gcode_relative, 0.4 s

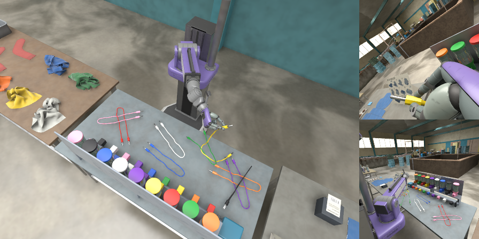R 524 496 440, -20 95 -25, 98 20 -5, 0, tips 15 39 121, 17 62 122, 7 33 70, -7 29 63, -17 31 56. Base. Camera 1145 546 1309, -50 -25 -83, -52 85 6

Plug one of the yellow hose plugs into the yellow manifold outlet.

G91 G1 X8.5 Y8.3 Z69.2 A5.4 B0.0 C-17.9 S0.0
